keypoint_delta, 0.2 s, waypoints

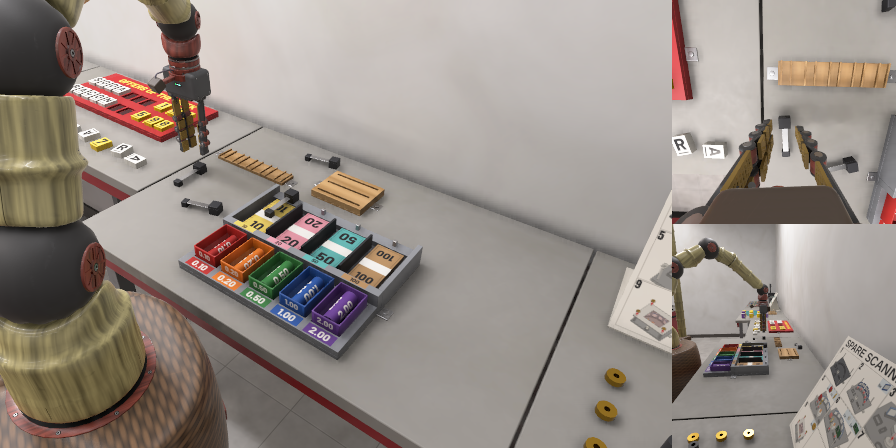R -305 560 1046, 0 100 0, 86 0 -51, 36. Base. Camera 630, 2 60 80, 100 -4 0

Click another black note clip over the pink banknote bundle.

R501504501496500501503500497 B500500500
